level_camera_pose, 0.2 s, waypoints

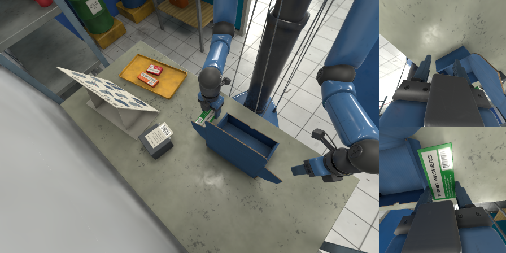R 5 704 400, -1 100 0, -79 -1 62, 57. L 306 655 128, -19 98 8, -97 -17 -18, 56. Base. Camera 820, -11 90 43, 99 13 0
R501676350499600500421499562057 L576664282481598508403483482056 B500500500

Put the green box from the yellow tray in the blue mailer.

R511676340500600499419501559055 L576664282481598508403483480056
